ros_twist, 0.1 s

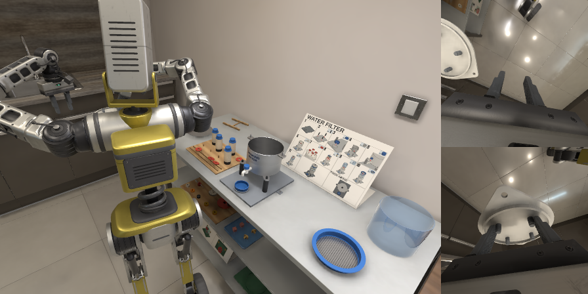R 517 43 273, 0 44 -90, -100 0 0, 79. L 402 253 353, -1 0 -100, -50 86 0, 40. Base. Camera -729 57 767, 77 -36 -53, -41 -91 3

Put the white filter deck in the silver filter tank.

right_twist: {linear: {x: -0.002, y: -0.006, z: 0.000}, angular: {x: 0.00, y: 0.00, z: 0.00}}
right_gripper: {position: 0.069}
left_twist: {linear: {x: 0.004, y: -0.003, z: -0.001}, angular: {x: 0.00, y: 0.00, z: 0.00}}
left_gripper: {position: 0.040}
cmd_vel: {linear: {x: -0.282, y: 0.005}, angular: {z: -0.59}}
